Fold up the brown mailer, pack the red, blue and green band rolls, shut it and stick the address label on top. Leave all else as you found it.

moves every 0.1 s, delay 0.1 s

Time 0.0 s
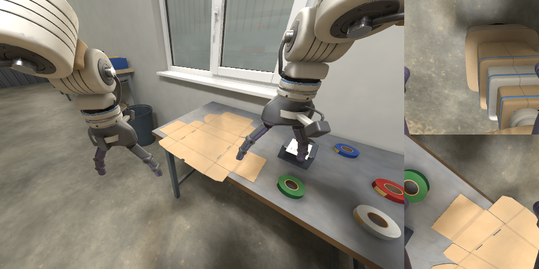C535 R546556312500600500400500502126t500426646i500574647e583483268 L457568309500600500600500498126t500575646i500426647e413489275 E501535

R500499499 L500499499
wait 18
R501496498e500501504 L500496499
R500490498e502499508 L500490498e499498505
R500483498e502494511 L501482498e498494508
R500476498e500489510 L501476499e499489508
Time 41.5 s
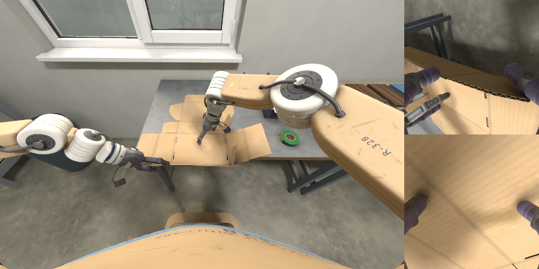C552 R510629352487599511437500422094t500445646i500556646e551538303 L465617309563577508422563508065t500542642i500460643e376545277 E500552

L518483537500499503500
Ri500498502 L532486532501499506500e536488539
L544492520501499511500t500498500e549485545
L548498508501498515500
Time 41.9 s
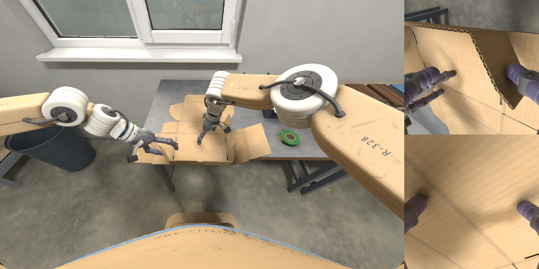C552 R510629352487599510437500422094t500445646i500556646e551538303 L473612321559581508419558507067t500544642i500460643e385543286 E500552

Ri500498503 L546504494501498516500t500497500
L540508485501499513500
Ri500497503 L529509480t500497500
Rt500499500 L518508481500499503500
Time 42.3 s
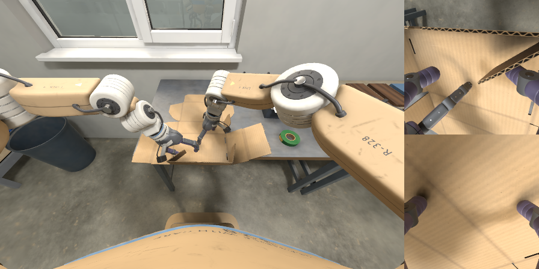C552 R509629351487599510437499422094t500445646i500556647e550538303 L490614319542590509409541506066t500542642i500460643e407538301 E500552

Ri500497502 L507504488
Rt500502500i500496501 L501497497t500497497i500505492
Rt500507501i500491501 L493479506501500502500t500491492i500511488
L485464514502500505500t500489488i500511489
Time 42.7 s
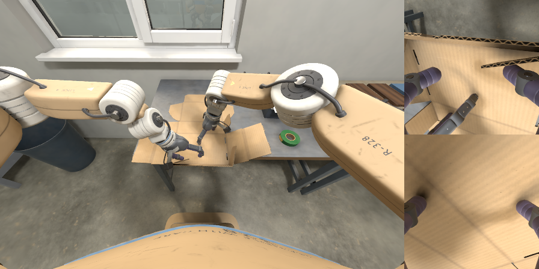C552 R510629351486599510438499422094t500445646i500556646e550538303 L492613316539591510408539505055t500537639i500466636e413536303 E500552

Rt500506501i500491501 L475470528503499507500i500503494
Rt500504500i500493501 L467488540503499507500t500496495i500502498e491484496
Rt500503500i500495501 L462500548503499507500t500499503i500504499e494489496
Rt500502500 L462504549503499507500t500501508i500513496
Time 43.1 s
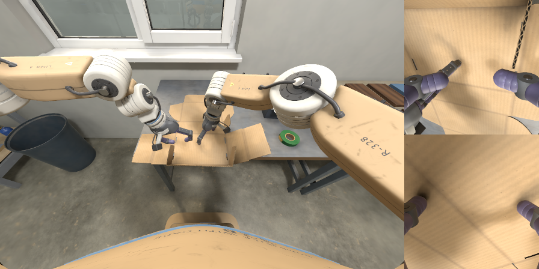C552 R509630352487599510437500422094t500445646i500556646e550539303 L481607328532594514405531506041t500529631i500471630e410530302 E500552

R501509497i500496502 L463505548503498507500t500505504i500501500
Rt500502501 L463505549504498507500t500503497i500499501
Rt500501501i500497502 L465513546504499507500t500498493i500494502
L467523544504499507500t500496495
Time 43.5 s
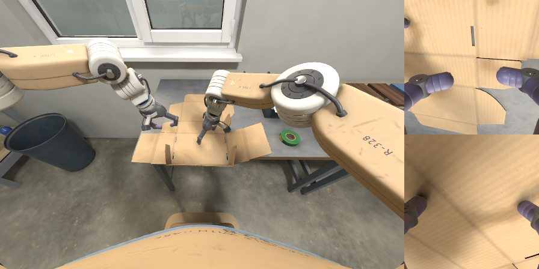C552 R510628351487599510437500422094t500445646i500556645e550538303 L465608348523596518403522505041t500532633i500475630e410527301 E500552

Ri500497501 L471536539504498508500
L477543531504498508500
L488530517
hold
